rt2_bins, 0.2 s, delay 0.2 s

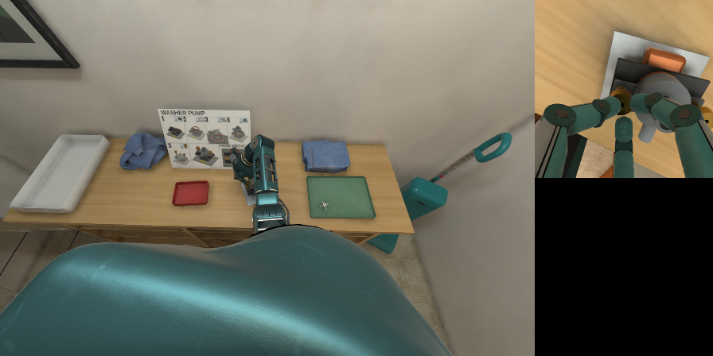R 445 281 123, 0 -1 -100, 48 -88 1, 14, tips 0 -13 152, 14 8 154, -15 9 155. Base. Camera 93 28 885, 45 21 -87, 41 -91 0

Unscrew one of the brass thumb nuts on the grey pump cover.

0 128 128 129 128 127 43 236 128 128 128 128 128 128 128 128 128 128 128 128
